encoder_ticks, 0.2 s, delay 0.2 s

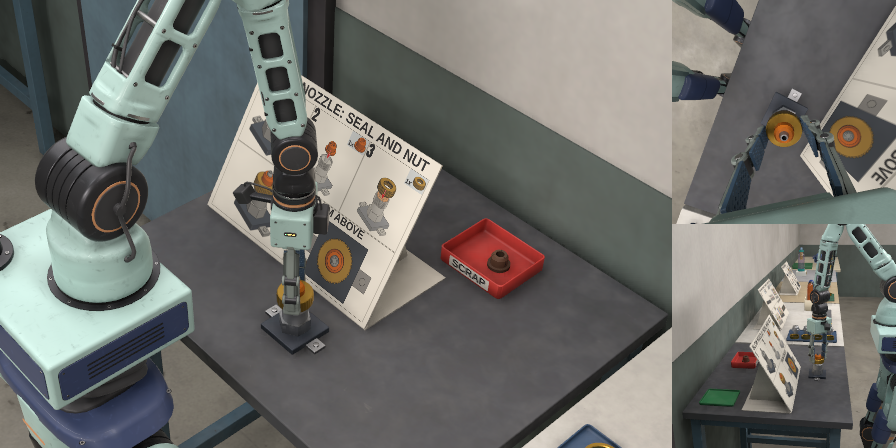R joints -2 32 -10 140 -148 -10 -171, 332 -42 895, 0 0 -100, 74 67 0, 57. Torso joints 451. Base. Camera -503 -1013 2111, 52 55 -65, 74 -67 3
2027,2410,1932,3640,364,1936,106,57,451,0,0,2048

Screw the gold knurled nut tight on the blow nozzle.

1983,2416,1884,3639,472,1921,261,48,451,0,0,2048
